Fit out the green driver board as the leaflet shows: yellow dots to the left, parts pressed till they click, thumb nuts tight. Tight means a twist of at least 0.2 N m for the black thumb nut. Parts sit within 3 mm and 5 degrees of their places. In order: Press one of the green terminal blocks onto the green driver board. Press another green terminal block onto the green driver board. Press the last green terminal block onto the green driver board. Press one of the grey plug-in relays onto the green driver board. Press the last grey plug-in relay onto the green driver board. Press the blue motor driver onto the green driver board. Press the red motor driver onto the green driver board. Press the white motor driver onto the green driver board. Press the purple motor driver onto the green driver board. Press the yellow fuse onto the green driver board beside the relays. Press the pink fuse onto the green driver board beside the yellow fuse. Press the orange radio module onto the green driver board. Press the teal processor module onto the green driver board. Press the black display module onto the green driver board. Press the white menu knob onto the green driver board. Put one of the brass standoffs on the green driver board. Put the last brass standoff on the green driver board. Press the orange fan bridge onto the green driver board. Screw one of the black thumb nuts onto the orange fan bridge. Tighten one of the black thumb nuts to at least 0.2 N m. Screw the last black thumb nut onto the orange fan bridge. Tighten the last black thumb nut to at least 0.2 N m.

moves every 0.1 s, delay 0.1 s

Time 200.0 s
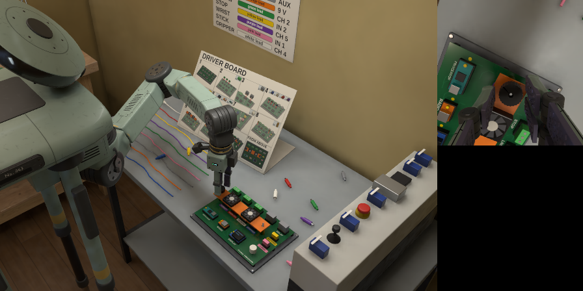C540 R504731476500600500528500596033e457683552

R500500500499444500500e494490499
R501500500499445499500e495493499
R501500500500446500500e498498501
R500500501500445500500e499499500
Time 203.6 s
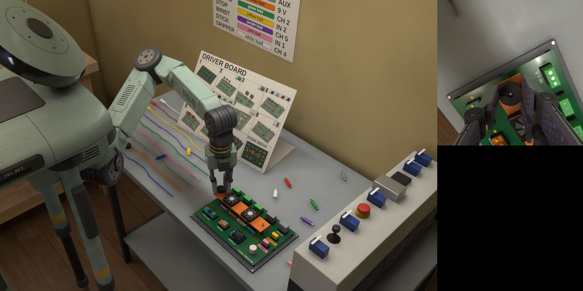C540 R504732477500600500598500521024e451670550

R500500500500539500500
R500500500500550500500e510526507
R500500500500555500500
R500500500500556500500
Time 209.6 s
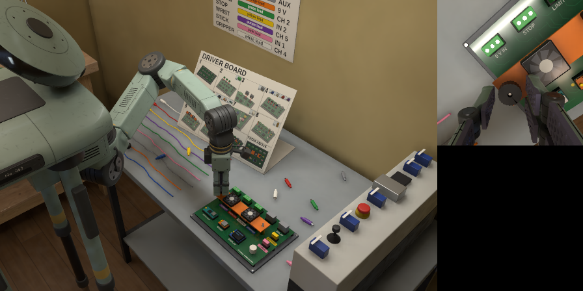C540 R504731477500600500512500401033e453675551

R500500500500444500500e501501500
R500500500500444500500e500499500
R500500500500444500500e501501500
R500500500500443500500e498494498
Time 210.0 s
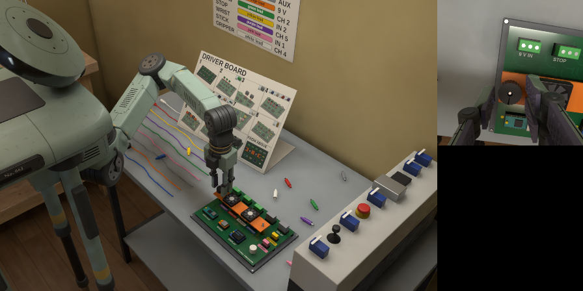C540 R504731476500600500582500443033e453676551

R500500499500450500500
R500500500500461500500e494486496
R500500500500474500500e498496499
hold
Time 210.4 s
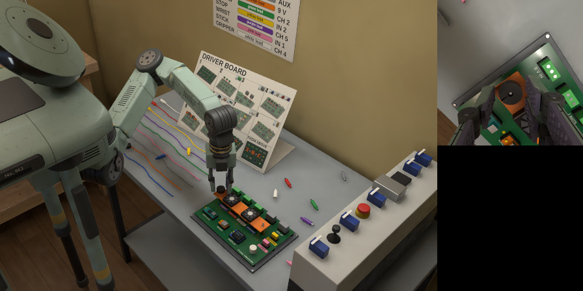C540 R504731476500600501599500512033e452671550

R500500500500498500500
hold
R500500500500500500488
hold
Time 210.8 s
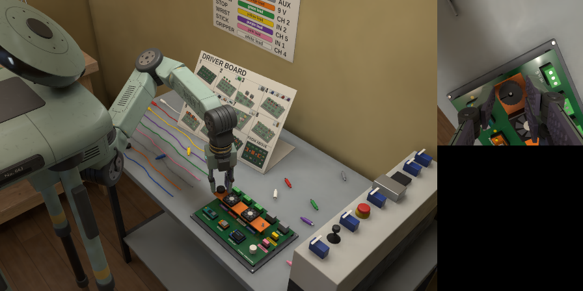C540 R504731476500600500598500522033e452672550

hold
hold
R500500500500507500500
R500500500500518500500
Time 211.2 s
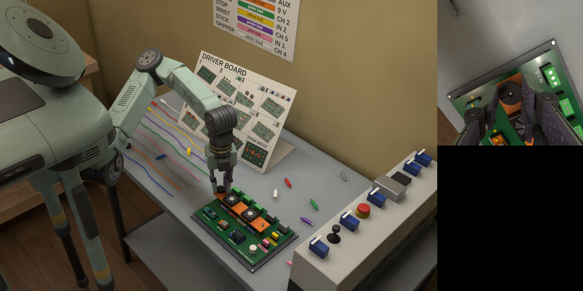C540 R504731476500600500598500521024e452672550

R500500500500531500496e507518505
R500500500500545500500
R500500500500553500500
R500500500500556500500e511527505
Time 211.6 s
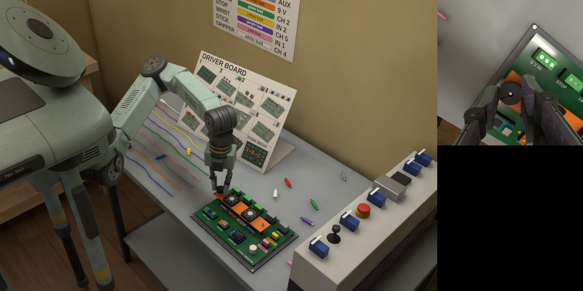C540 R504731476500600501595500469024e454678551

R500500500500557500500e508520503
R500500500500557500500e503508501
R500500500500557500500e501503500
R500500500500557500500e500501500
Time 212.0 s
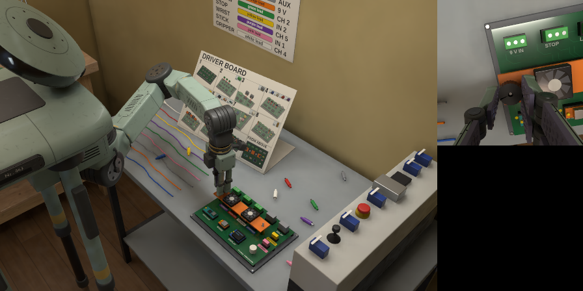C540 R504731477500600500539500408024e458686553

R500500499500556500500e498496500
R500500499500556501500e501500500
R500500499500557501500e500499500
R500500499500557500500e502504500
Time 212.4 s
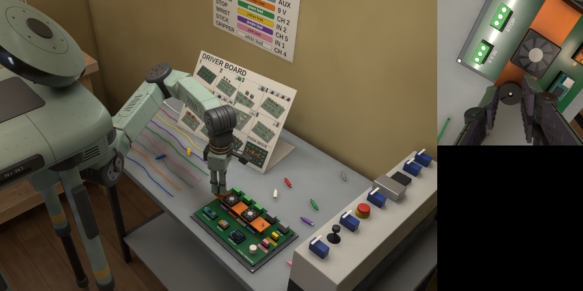C540 R504732477500600500449500414024e458686553

R500500499500555500500e500500500
R500500499500557500500e501503501
R500500499500556500500e500500500
R500500499500558500500e501501500
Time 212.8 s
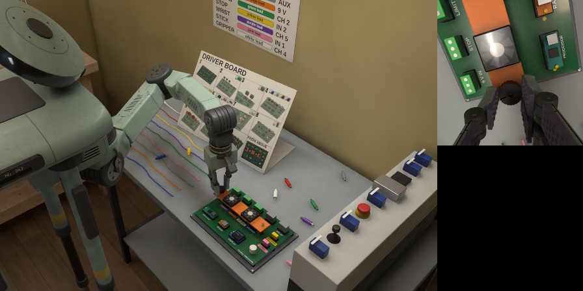C540 R504732477501600500405501470024e458686553

R500500499500557501500e499497500
R500500499500556501500e501501500
R499500499500556501500e500499500
R499500499500556500500e502503500
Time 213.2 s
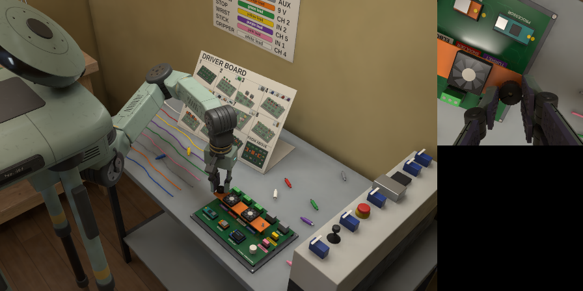C540 R504732477500600500413500550024e458686553

R499500499500558500500e500500500
R499500499500558501500e499497500
R499500499500556501500e500497499
R499500499500557501500e501500500
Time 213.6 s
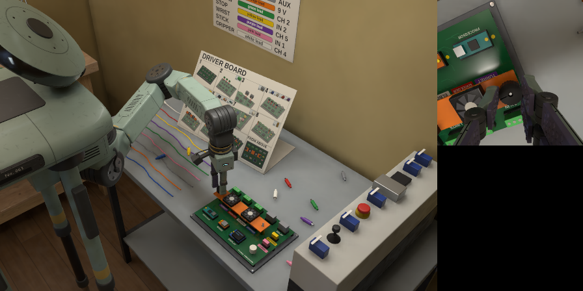C540 R504732476500600500481500598024e458686553

R499500499500555500500e501502500
R499500500500556500500
R499500500500550500500e507516500
R499500500500538500500
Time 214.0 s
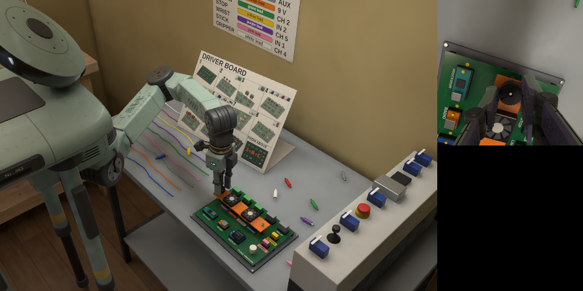C540 R504732476500600500559500581024e459688553

R499500500500525500500
R500500500500511500500
hold
hold
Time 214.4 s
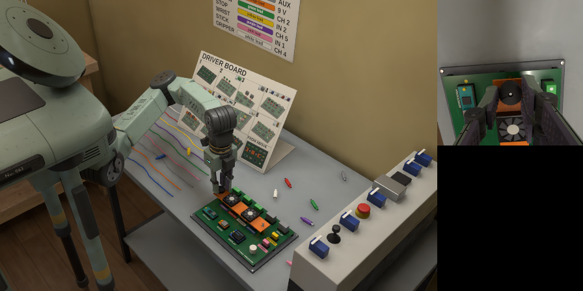C540 R504732476500600500580500559024e460693553

R500500500500500501510
R500500500500500501509
hold
hold
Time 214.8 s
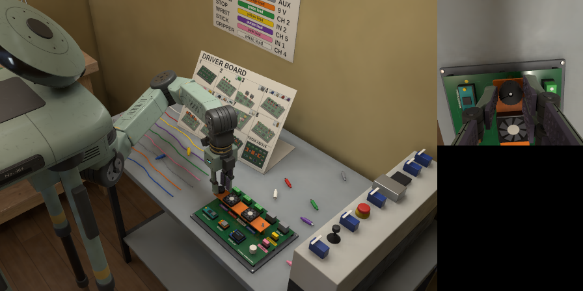C540 R504732476499600500580501559033e461693553

R500500500500498500500
R500499500500488500500
R500499500500476500500
R500499500500461500500
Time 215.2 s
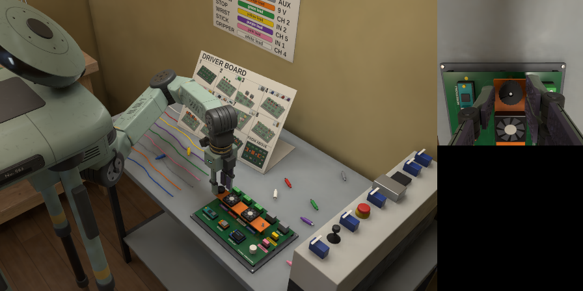C540 R504731476499600500573501568033e460692553

R500499500500450500500
R500499500500444500500
R500500500500444500500e488472496
R500500500500444500500
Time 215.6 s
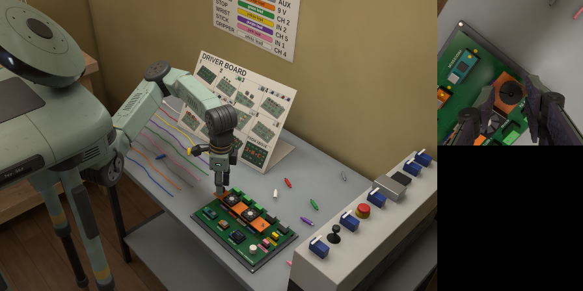C540 R504731476500600500508500600033e457684552

R500500500500444500500e494487498
R500500500500443500500e498497500
R500500500500444500500e500501501
R500500500500444500500e498496499
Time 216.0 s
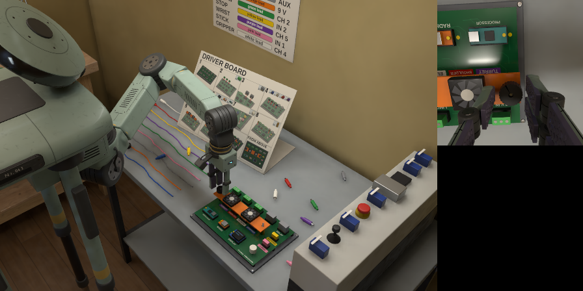C540 R504731476500600500431500573033e454676551

R500500500500443500500e498498500
R500500501500445500500e500503501
R500500500500444500500e500500500
R500500500500444500500e500500500
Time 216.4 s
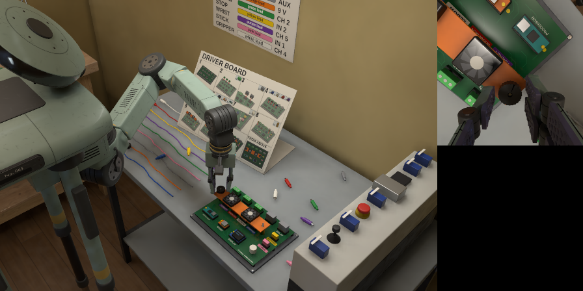C540 R504731476500600500400500498033e453676551

R500500500500444500500e499499500
R500500500500443500500e500502501
R500500500500444500500e501503501
R500500500500444500500e500500500
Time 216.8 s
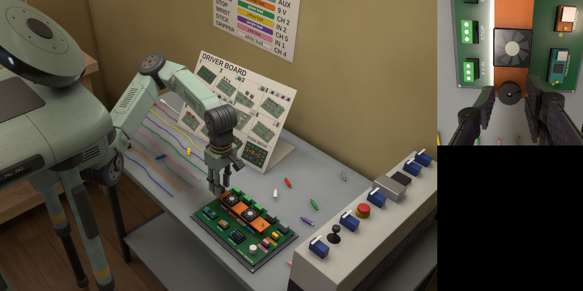C540 R504731476500600500444500417033e453676551

R500500500500445500500e501502500
R500500500500443500500e500500500
R500500500500444500500e501501500
R499500500501444500500e499495499
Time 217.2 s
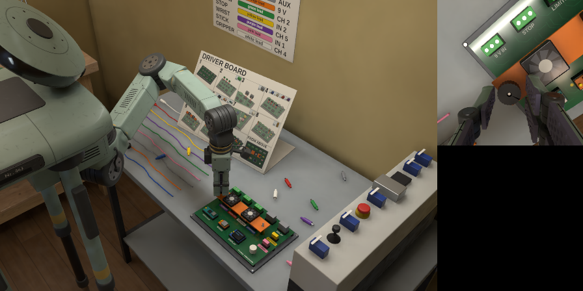C540 R504731476500600500513500401033e453677551

R500500500500444500500e499497499
R500500500500443500500e500500500
R500500500500444500500e500500500
R500500500500444500500e501502500
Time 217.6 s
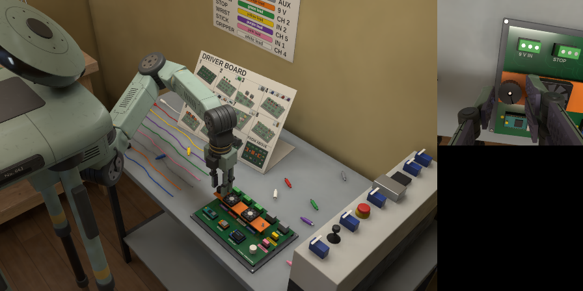C540 R504731476500600500582500443033e453676551

R500500500500446500500e498497500
R500501500500456500500
R500501500500467500500
R500501500500482500500
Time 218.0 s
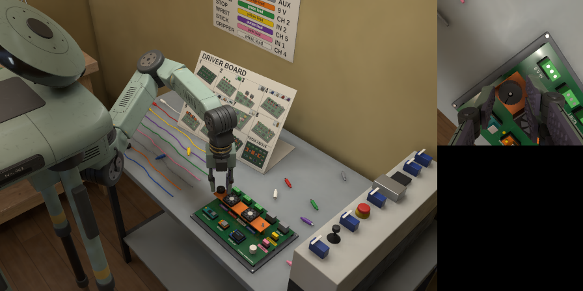C540 R504732476500600501599500516033e452672550

R500500500
hold
R500500500500501500488
hold
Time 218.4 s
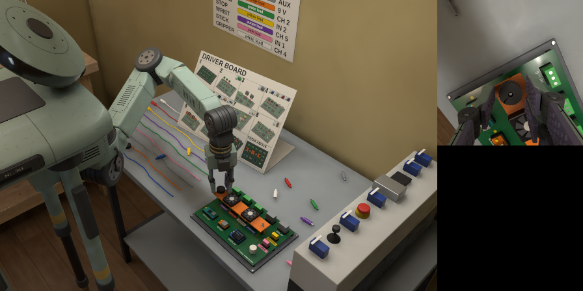C540 R504732476500600500598500521033e451671550

hold
hold
R500500500500502500500
R500500500500511500500
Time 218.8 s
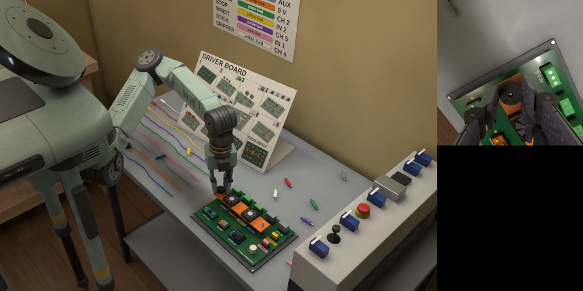C540 R504732476500600500598500521024e451671550

R500500500500524500496e506515505
R500500500500539500500
R500500500500551500500
R500500500500555500500e511527505
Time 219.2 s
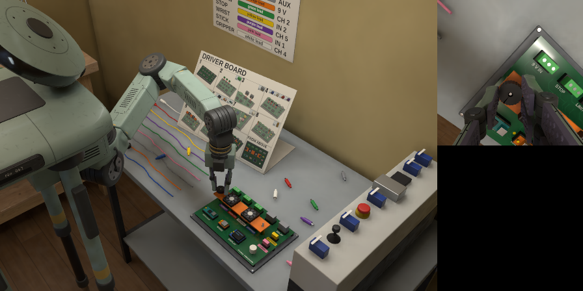C540 R504732476500600501595500468024e455679552

R500500500500556500500
R500500500500557501500e507516502
R500500500500557501500e503507501
R500500500500557500500e499497499
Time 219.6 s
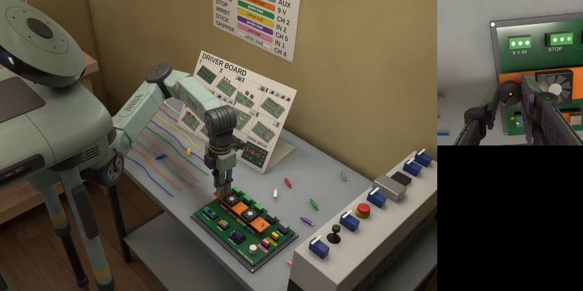C540 R504732477500600500549500413024e458686553

R500500499500557500500e500501501
R500500499500556500500e499498500
R500500499500557500500
R500500499500556500500e500500500
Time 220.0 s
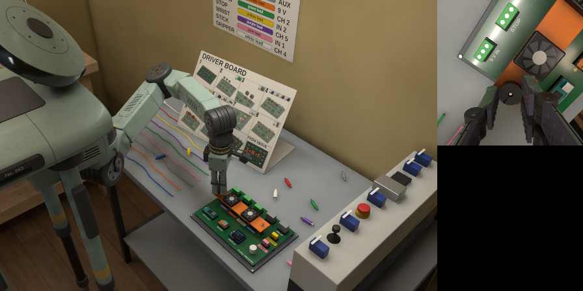C540 R504732477500600500468501405024e457686553

R500500499500557500500e501502500
R500500499500556500500e499499500
R500500499500558501500e500499500
R500500499500556501500e499496500
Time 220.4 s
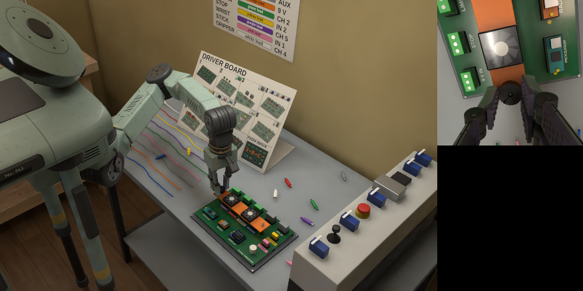C540 R504732477501600500408501461024e458686553

R500500499500555500500e501502500
R500500499499555500500e501501499
R500500499500557501500e502502500
R499500499500557500500e501500499
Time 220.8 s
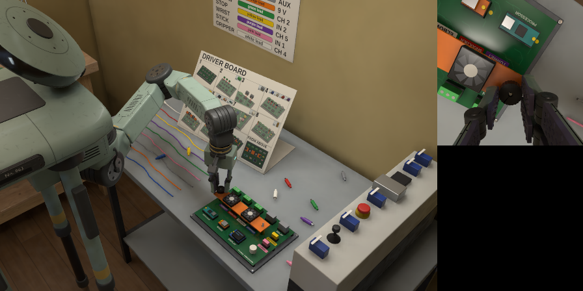C540 R504732477500600500409500542024e458686553

R499500499500556500500e498497500
R499500499500557501500e500499500
R499500499500557501500e501500500
R499500499500558500500e502503500
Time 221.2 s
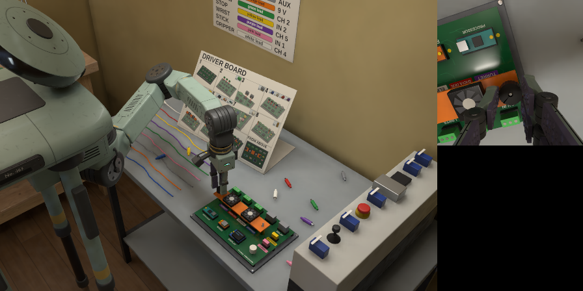C540 R504732476500600500481500598024e458686553

R499500499500556500500e500500500
R499500499500555501500e501501500
R499500500500554501500
R499500500500544500500
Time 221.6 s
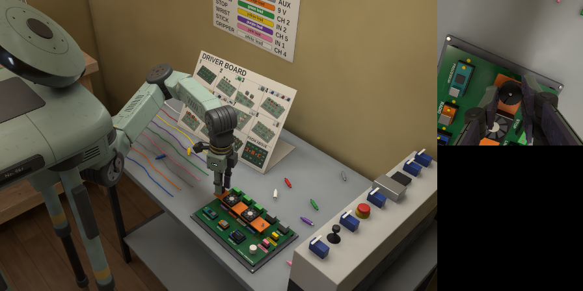C540 R504732476500600500551500586024e458687553

R499500500500533500500
R500500500500518500500
hold
hold
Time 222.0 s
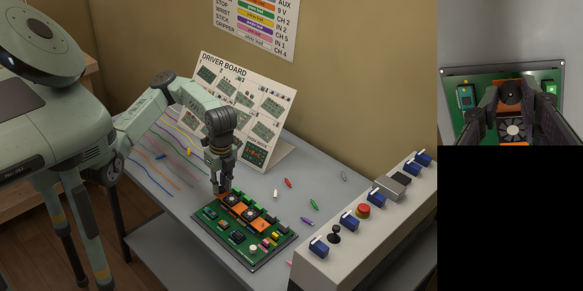C540 R504732476500600500581500559024e460692553

R500500500500500500510
R500500500500500500509
hold
hold
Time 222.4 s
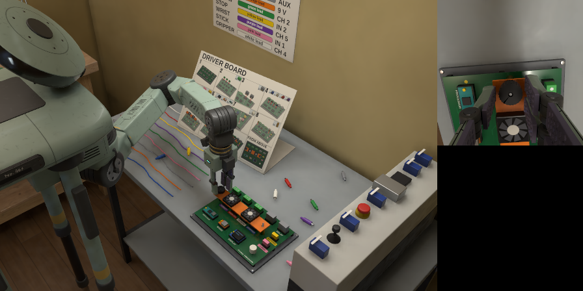C540 R504732476500600500581500559033e461692553

hold
R500499500
R500498500500498500500
R500498500500490500500
R500499500500479500500e495488500
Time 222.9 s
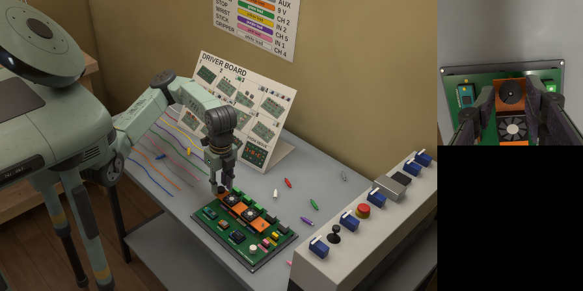C540 R504731476500600500579500562033e461692553

R500500500500465500500
R500500500500454500500
R500500500500450500500
R500500500500449500500
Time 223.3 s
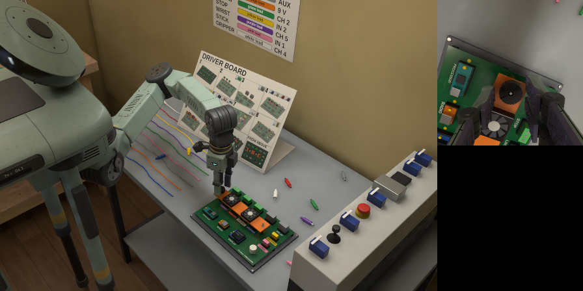C540 R504731476500600500534500594033e458686552

R500500500500449500500e488474496
R500500500499448500500e491484498
R500499500499448500500e496494499
R500500500500448500500e500500500
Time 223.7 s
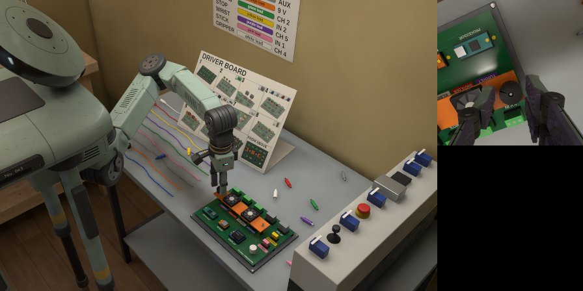C540 R504731476500600500459500591033e454676551

R500500500500450500500e499499500
R500500500500449500500e502505501
R500500501500449500500e499499500
R500501500500449500500e500501500
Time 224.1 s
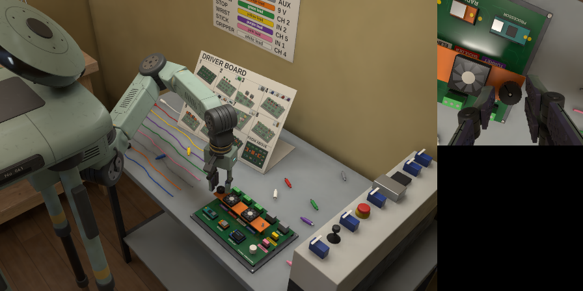C540 R504731476500600500408500538033e454677551

R500500500500449500500e498497499
R500500500500449500500e500501500
R500500501500448500500e500500500
R500500500500450500500e502504501
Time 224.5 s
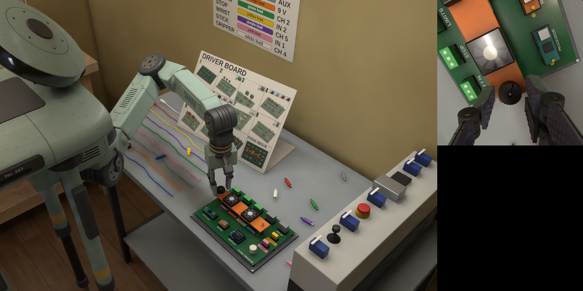C540 R504731476500600500407500464033e453676551

R500500500500459500500
R500500500500471500500
R500502500500484500500
R500504500500495500500
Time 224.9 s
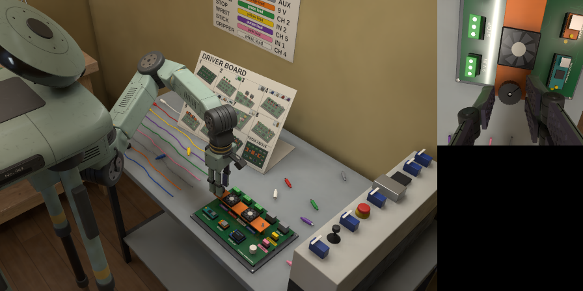C540 R504731476500600500438500421033e453675551

hold
hold
R500500500500500500483
R500500500
